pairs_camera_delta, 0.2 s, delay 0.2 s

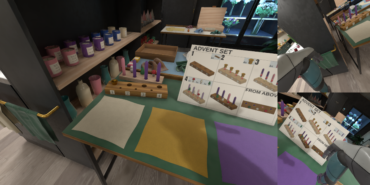R 537 68 411, 0 79 61, 26 -59 77, 63, tips 21 16 153, 30 100 155, 6 100 155. L -582 121 325, 0 80 60, -7 60 -80, 119, tips 21 13 152, 30 -130 154, 6 -130 154. Base. Head 4 37. Camera 447, 0 -80 -60

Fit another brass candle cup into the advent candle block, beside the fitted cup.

R: position x=+91 y=+4 z=+1 rotation rx=-0.3 ry=+4.0 rz=+2.8 grip=+1 thumb thumb_x=+0 thumb_y=+0 thumb_z=+0 index index_x=+0 index_y=+0 index_z=+0 middle middle_x=+0 middle_y=+0 middle_z=+0 | L: position x=+0 y=+0 z=+0 rotation rx=-0.1 ry=+0.0 rz=+0.1 | base forward=+0 left=+0 turn_left=+0.0 | head pan=+0.1 tilt=+0.0
